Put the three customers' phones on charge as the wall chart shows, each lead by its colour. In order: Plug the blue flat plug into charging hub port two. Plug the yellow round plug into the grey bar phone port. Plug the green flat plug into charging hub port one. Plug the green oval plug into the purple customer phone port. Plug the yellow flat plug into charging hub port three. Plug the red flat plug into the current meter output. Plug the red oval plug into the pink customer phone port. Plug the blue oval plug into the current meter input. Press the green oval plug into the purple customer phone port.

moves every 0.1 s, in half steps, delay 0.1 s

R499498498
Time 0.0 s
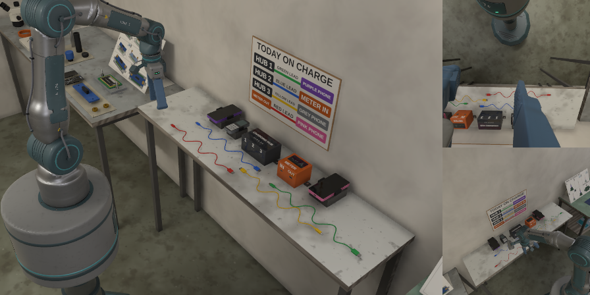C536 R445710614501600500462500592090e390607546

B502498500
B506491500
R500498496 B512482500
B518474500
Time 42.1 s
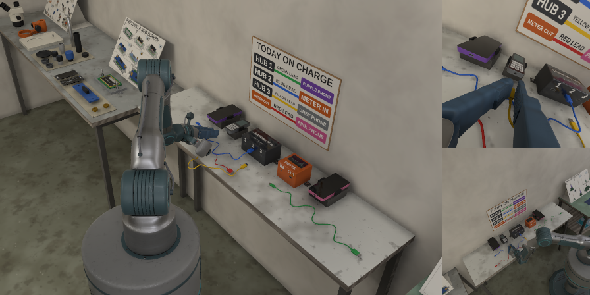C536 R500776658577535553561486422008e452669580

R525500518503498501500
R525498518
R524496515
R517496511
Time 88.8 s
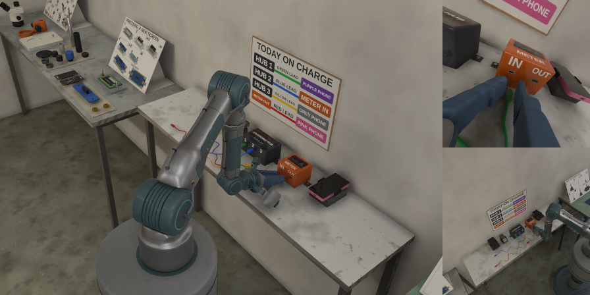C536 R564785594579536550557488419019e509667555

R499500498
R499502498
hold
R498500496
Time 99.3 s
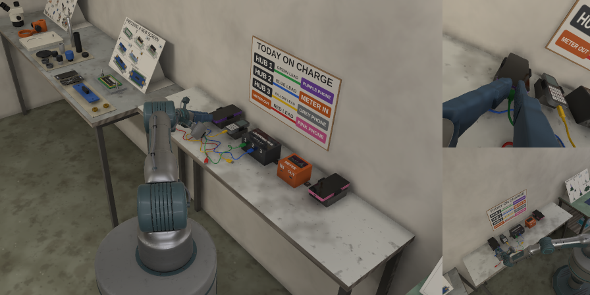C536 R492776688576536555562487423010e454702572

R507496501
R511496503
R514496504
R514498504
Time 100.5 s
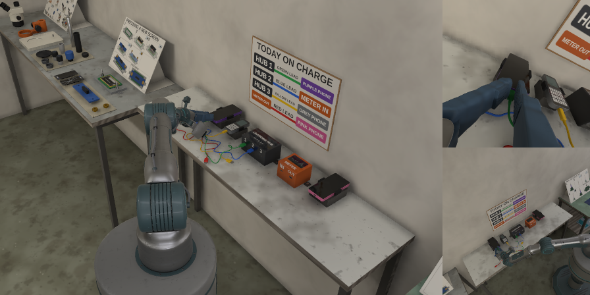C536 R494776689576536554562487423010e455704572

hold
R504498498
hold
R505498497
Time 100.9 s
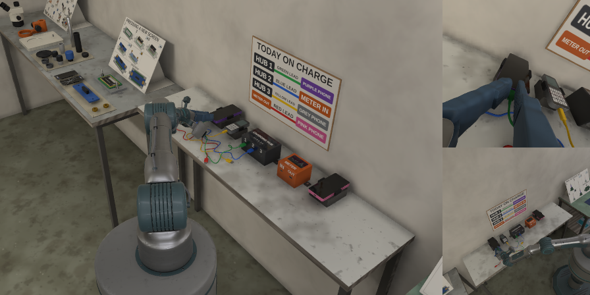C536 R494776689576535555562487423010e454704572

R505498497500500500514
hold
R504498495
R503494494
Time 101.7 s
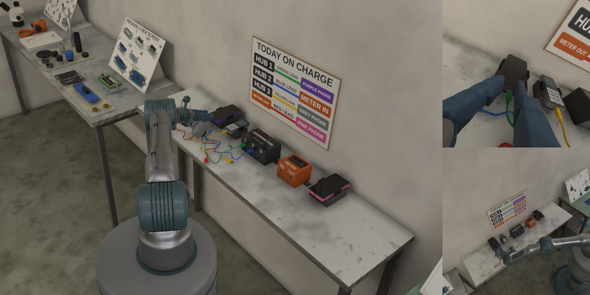C536 R492772687576535555562487423024e454698572

R464446471
R458448468
R458456468
R469468476
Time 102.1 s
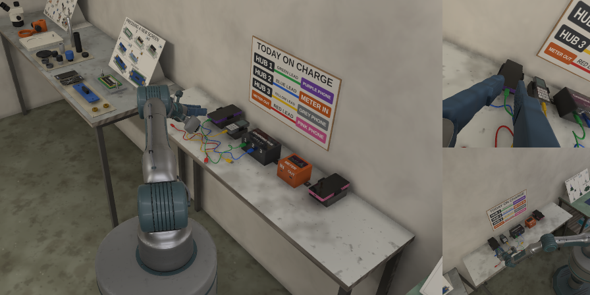C536 R484763681576535555562487423024e449684569

R478480484
R490492489
hold
R498496496
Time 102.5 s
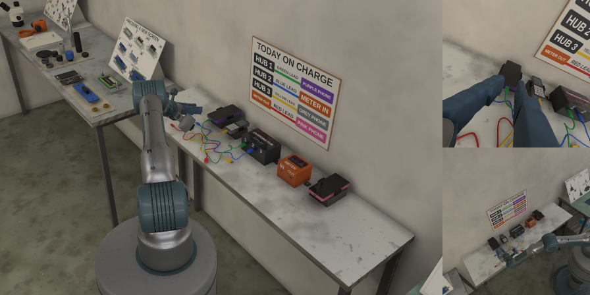C536 R482760679576535555562487423024e447681568

hold
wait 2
R505496488502506499516
R510494477502510499500
R516492462500518500500
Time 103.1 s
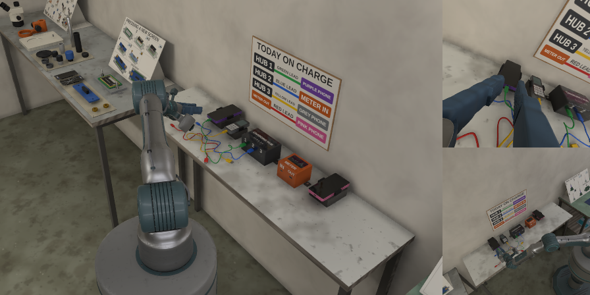C536 R482760678577535553560487421028e447681568

R525490448500526500500
R529494439502532499500
R532498436502534499500
R533502433499536498500
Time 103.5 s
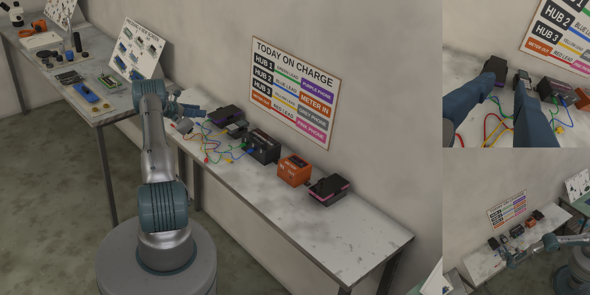C536 R488759667586535537544488411040e448680568

R532504431499536498500
R532506431502536499500
R533506433502536499500
R533510433502534499500
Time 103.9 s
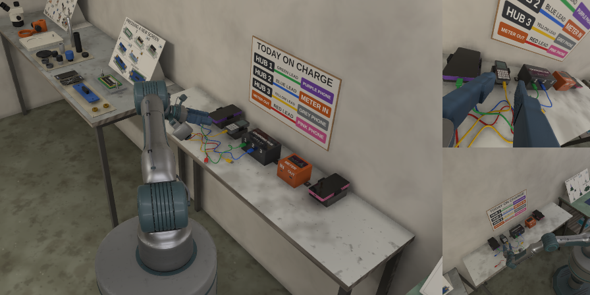C536 R496761654593534514519489403040e450683569

R530512432502534499500
R530514432499536498500
R528518433499536498500
R528520433502534499500
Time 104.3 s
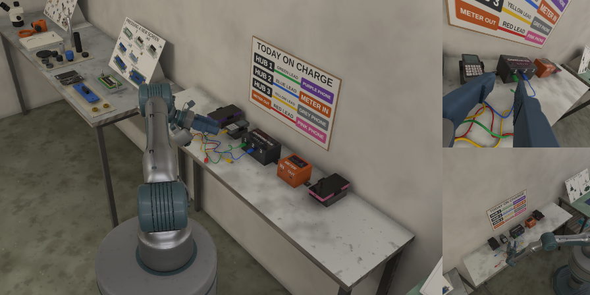C536 R503765640594534490494489401040e454687570

R528522433502534499500
R527522436502534499500
R523524445500530500500
R516518458500522500500
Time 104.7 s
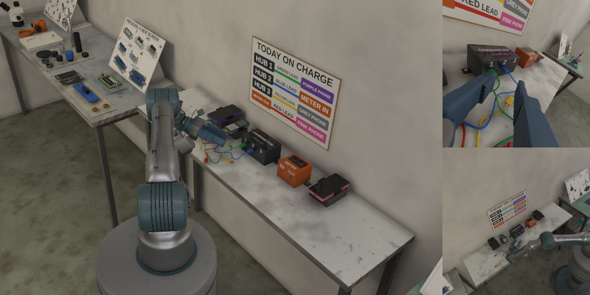C536 R510770627589534468470491405040e459692572

R509510470500514500500
R505504484
R501500493500502500500
hold
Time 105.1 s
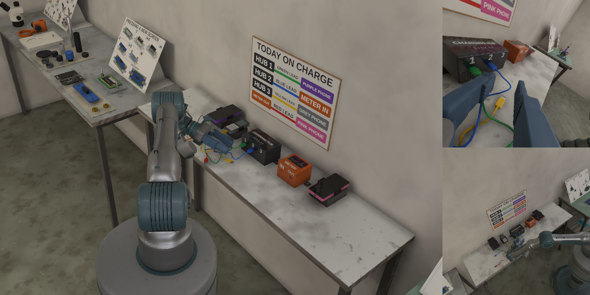C536 R512773622585534461462490408040e461693572

hold
R501502497500506500490
R502510499500510500500
R504524503500516500500
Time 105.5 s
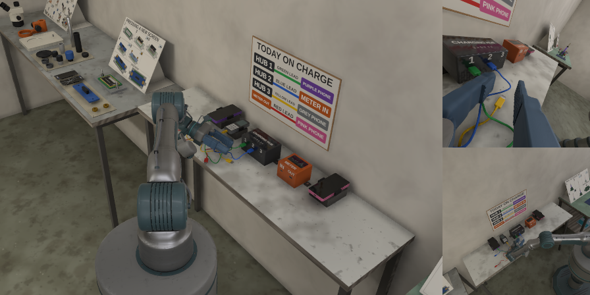C536 R512774622584534458459490410038e462697573

R504532503499518498494
R504534500499514498500
R504530498502508499500
R503518496
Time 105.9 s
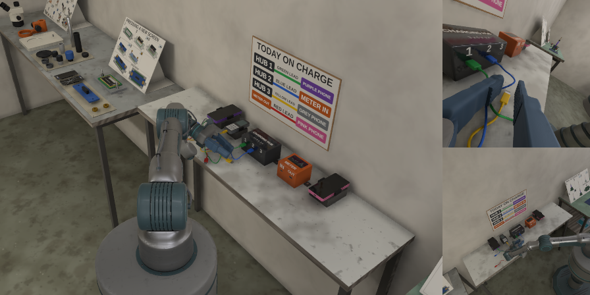C536 R513781623579534449449490415025e464715573

R501510497
hold
hold
hold
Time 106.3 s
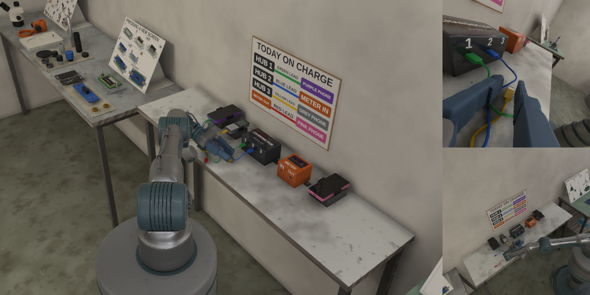C536 R513784624578534448448491415025e464718573

hold
R498498496
R497500495498502501500
hold
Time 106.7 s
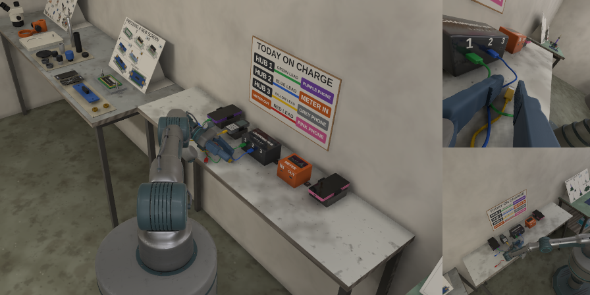C536 R513784624578534448448490415025e464719572

R499500494500502500500
R500500496
R500502496
R499502494
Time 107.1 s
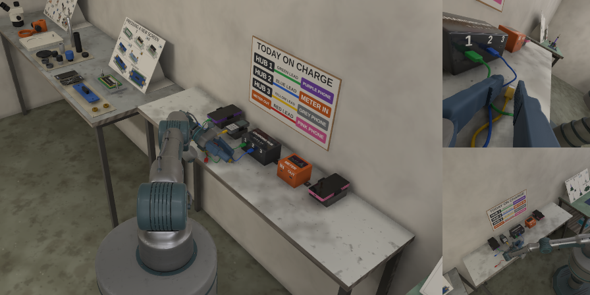C536 R513785624578534447447490416024e465722572

R499502494
R500496496
hold
hold
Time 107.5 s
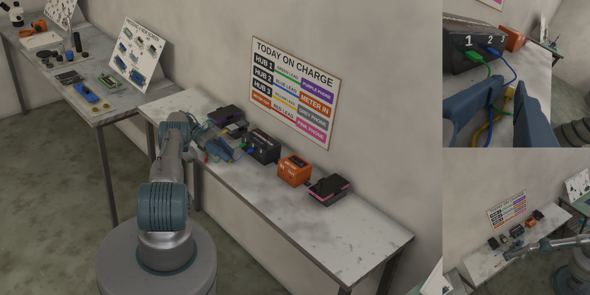C536 R513785624578534447447490416025e465722572

hold
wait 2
R502496495500500500497
R502496495500500500493
R502500495
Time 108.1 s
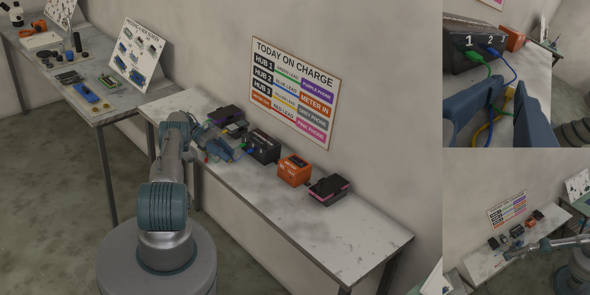C536 R513785624578534447447490416022e465721572

R500502496500500500497
hold
hold
hold
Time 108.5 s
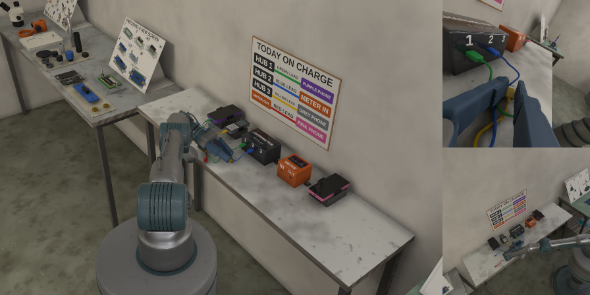C536 R514785624578534447447490416015e465723572

R499498494500500500492
hold
hold
hold
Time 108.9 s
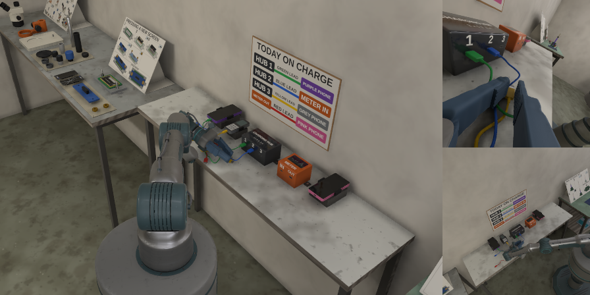C536 R514785624578534447447491416014e465723572

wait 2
R499496494
R499490494
R499476494
R499458494
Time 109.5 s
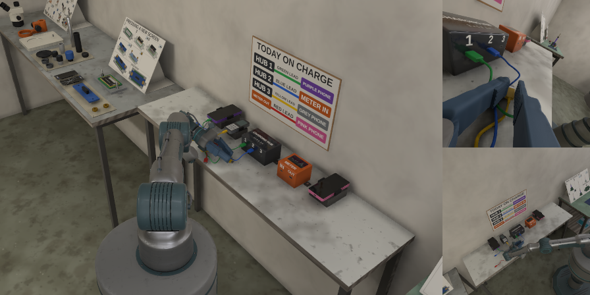C536 R514784624578534447447490416014e465720572

R498448496500500500500
R498450496
R498462496
R499480494
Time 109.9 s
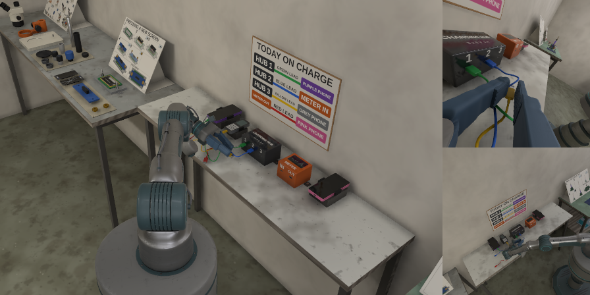C536 R514775624578534447447490416014e465709573

hold
hold
hold
R498496496
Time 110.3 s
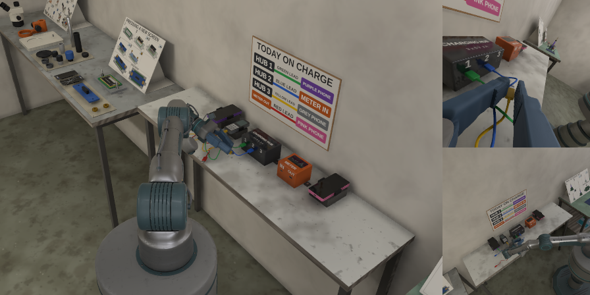C536 R514774624578534447447490416014e465708573

hold
hold
R502496495500496500500
R503494494500492500500
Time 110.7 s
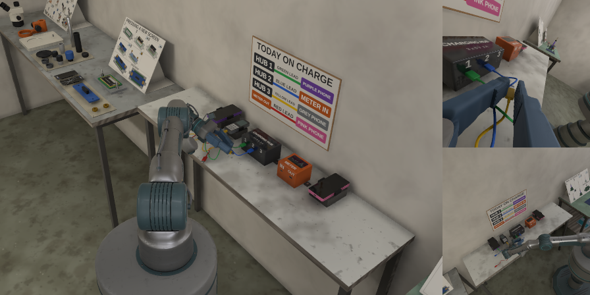C536 R514774623578534448448490415014e465707573

R508488494500486500500
R512486489500480500500
R516486487500474500500
R518488486503470501500
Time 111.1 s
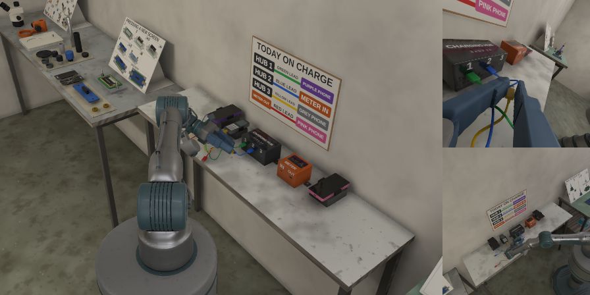C536 R517772622585533460461490409014e464693572

R518490486503470501500
R518490486500470500500
R519492488500470500500
R519492488500470500500
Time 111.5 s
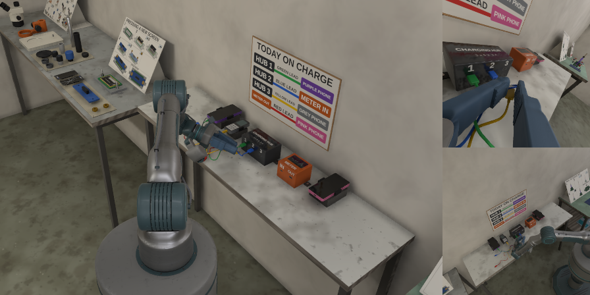C536 R521771620592533481483490402014e463679569

R518494486500470500500
R516496487500470500500
R517496489500470500500
R517498489500468500500
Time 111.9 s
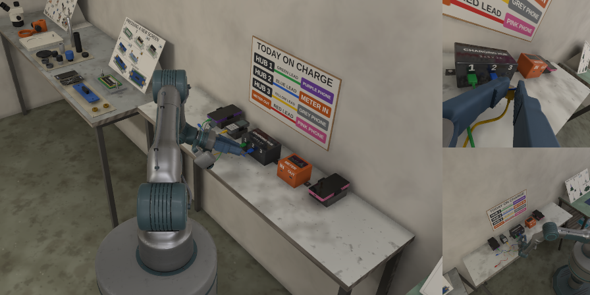C536 R525771618594533503506490401014e465669566

R516500487500468500500
R514500488500470500500
R514500488500470500500
R516502487500470500500
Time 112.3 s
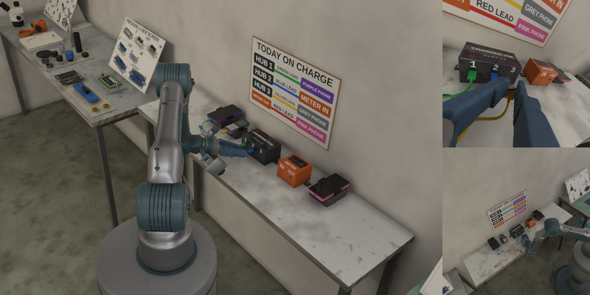C536 R528771617591533525530490405014e469663563

R516504487500470500500
R516506487499470498500
R512506489499470498500
R512508489500472500500
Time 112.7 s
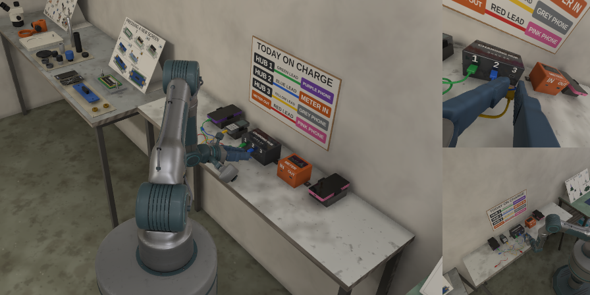C536 R532773615583533545550489414014e475660561

R509506491500478500500
R503504494500486500500
R500502496500492500500
hold
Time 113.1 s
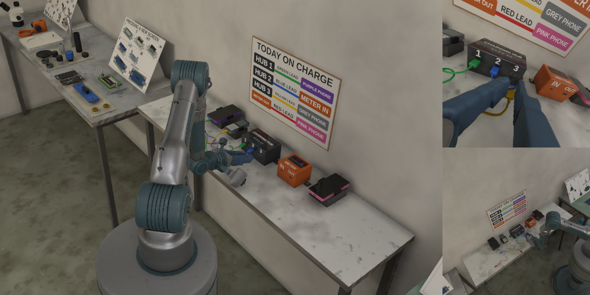C536 R533775614577533555560489421014e480661561

hold
hold
hold
R501496497
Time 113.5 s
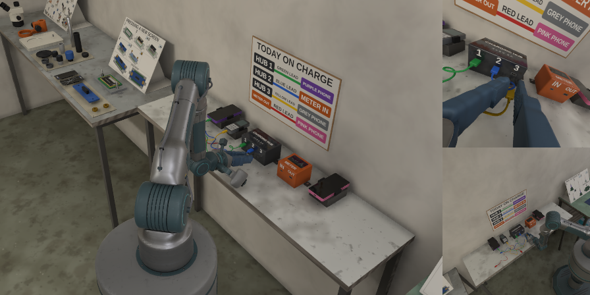C536 R533775614577533555561489421014e480661561

R502496499
hold
hold
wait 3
R505498502502500499500
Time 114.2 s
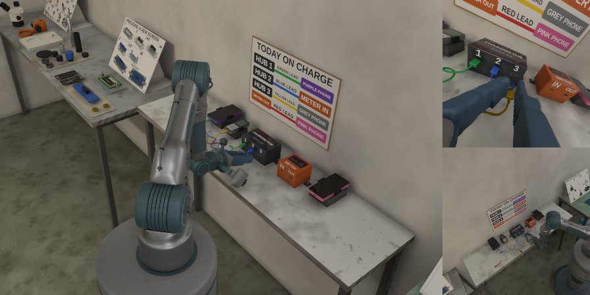C536 R533775614577533555561489421014e481661561

R513500507
R523502513
R527502517
R525502518
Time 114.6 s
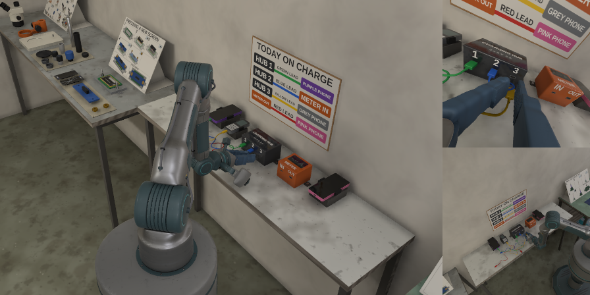C536 R538776617577532555560489421014e484662561

R524500515
R516496509502500499500
R510496506
hold
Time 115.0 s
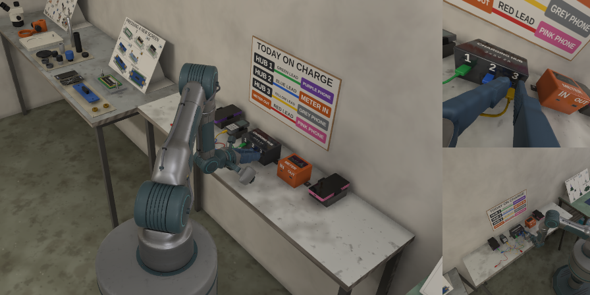C536 R541776620577532555560490421014e486664561

hold
hold
hold
R502496499
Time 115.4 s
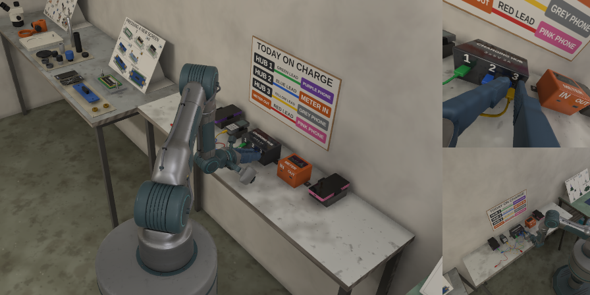C536 R542776620577532555560490421014e487664561

R505496502500498500500
R506496503
R506496503
R506496503
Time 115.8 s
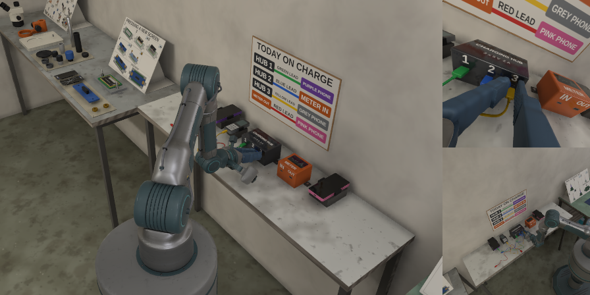C536 R543776621577532556561489422014e488664561

R506496503500500500500
R504496503
hold
R504496503
R506496503
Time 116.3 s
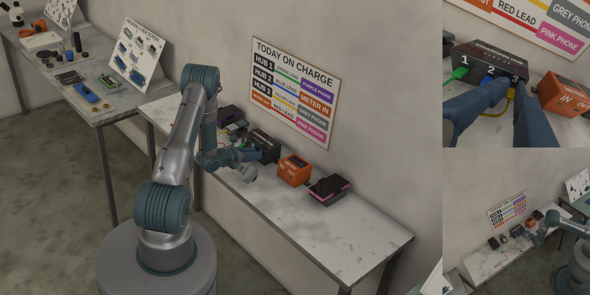C536 R543776621577532555561489422014e488664561

hold
hold
hold
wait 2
R506496503504500495500
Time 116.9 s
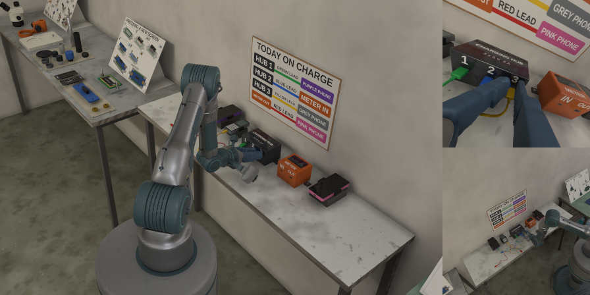C536 R543776621577533556561489422014e488664561

R510494506509500491500
R511492508510502488500
R513492507509502486500
R513492507510500485500
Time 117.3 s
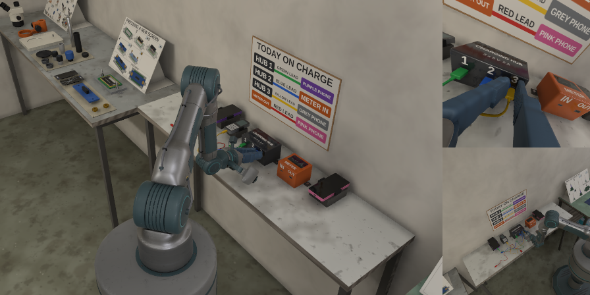C536 R543776622578526556561489421014e488668563

R513492507511500487500
R510492506
R510492506504502495500
R513494507
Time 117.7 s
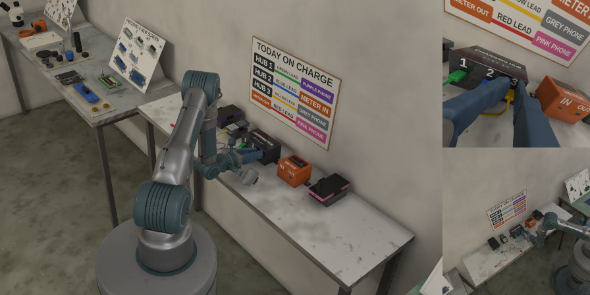C536 R544775622579519558560489421014e488671564

hold
R515494508
hold
hold
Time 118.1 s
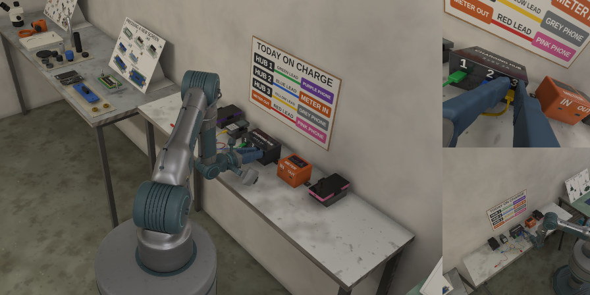C536 R544775622579519558560489421014e488671564

R502496499502500499500
R504496500
R504496498504502498500
R504496498502502499514
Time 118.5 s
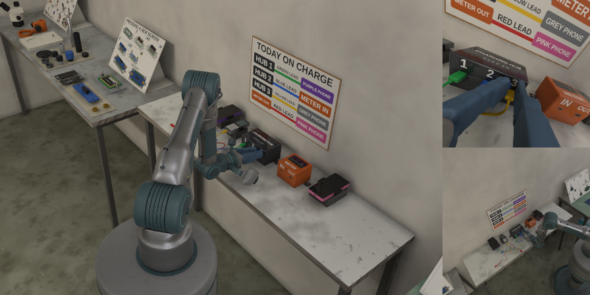C536 R544775622579518558561490421014e488671564

R504496498501502497500
R503496496
R500494496
R495490494
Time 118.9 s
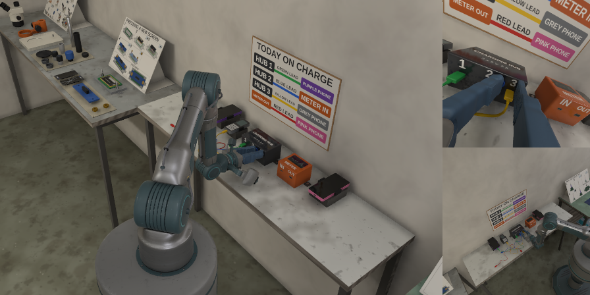C536 R545775622580517558560489421028e488671564

R487480489
R481468485
R473456478
R464450471
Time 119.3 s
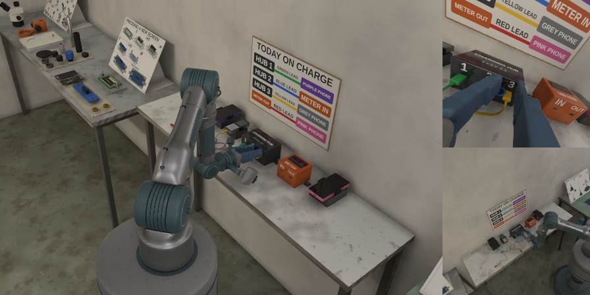C536 R542770620580517558560489421028e485665562

R459450470
R459456470
R467468477
R478480484
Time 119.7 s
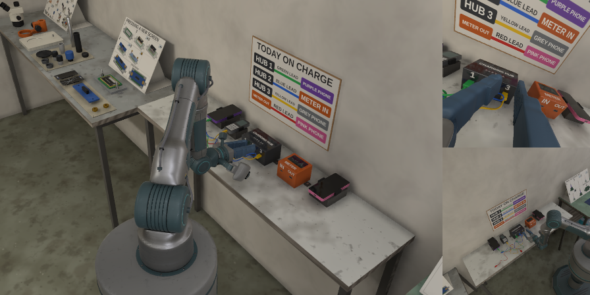C536 R533761613580517558560489421028e479656558

hold
R497496495
hold
R498496496
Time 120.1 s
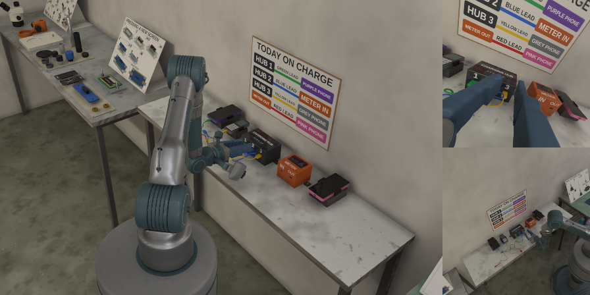C536 R532760612580517558560489420028e478655558

hold
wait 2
R497498499
hold
hold
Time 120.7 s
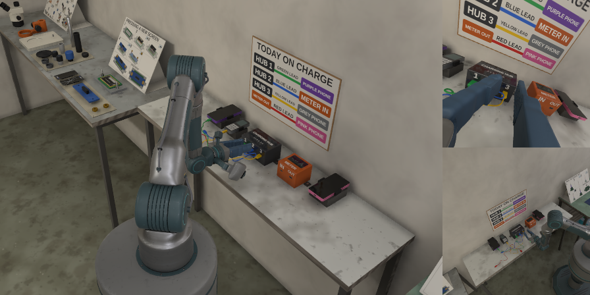C536 R531760612580517558560489420028e478655558

hold
R488496502499498503512
R472494510
R450496522496496505500
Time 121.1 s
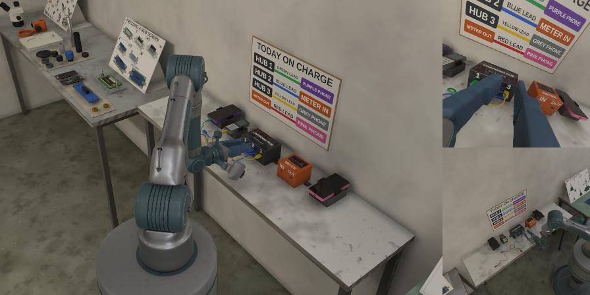C536 R529759613579518558561490421029e475654558

R431502532495494507500
R420512537494494510500
R417520539494494510500
R420528537493494508500
